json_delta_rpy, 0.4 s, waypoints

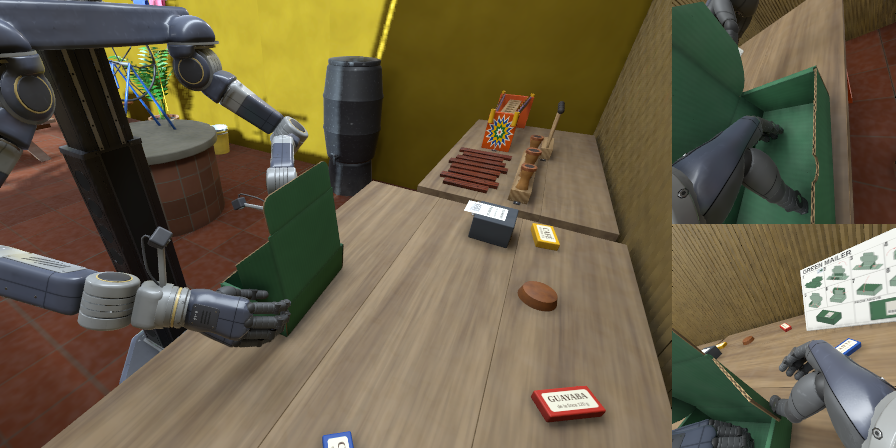R 581 -155 916, 18 86 -49, 98 -15 10, 39, tips 15 21 124, 21 75 126, 4 75 125, -12 76 122, -28 78 109. L 479 -6 801, -3 6 -100, -55 83 7, 96, tips 15 12 123, 21 -106 124, 5 -104 125, -13 -107 122, -28 -103 103. Base. Camera 870 -460 1334, -40 75 -53, 88 48 1

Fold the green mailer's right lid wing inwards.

{"right": {"position": {"x": -28.1, "y": 36.6, "z": 14.9}, "rotation": {"roll": -0.8, "pitch": -0.2, "yaw": 8.9}, "grip": 0.47, "thumb": {"thumb_x": 0.2, "thumb_y": -6.2, "thumb_z": 0.7}, "index": {"index_x": 0.0, "index_y": 0.5, "index_z": -0.1}, "middle": {"middle_x": 0.0, "middle_y": 0.2, "middle_z": 0.0}, "ring": {"ring_x": 0.0, "ring_y": 0.2, "ring_z": 0.0}, "little": {"little_x": 0.1, "little_y": 0.6, "little_z": 0.1}}, "left": {"position": {"x": -1.2, "y": 2.3, "z": -7.6}, "rotation": {"roll": 1.5, "pitch": 1.5, "yaw": 0.1}, "thumb": {"thumb_x": 0.0, "thumb_y": 0.3, "thumb_z": 0.7}, "index": {"index_x": -0.1, "index_y": 0.6, "index_z": -0.1}, "middle": {"middle_x": -1.0, "middle_y": -8.1, "middle_z": -0.1}, "ring": {"ring_x": 0.1, "ring_y": -0.2, "ring_z": -0.3}, "little": {"little_x": -0.5, "little_y": -1.6, "little_z": -1.2}}, "base": {"forward": -0.1, "left": 0.0, "turn_left": 0.0}}
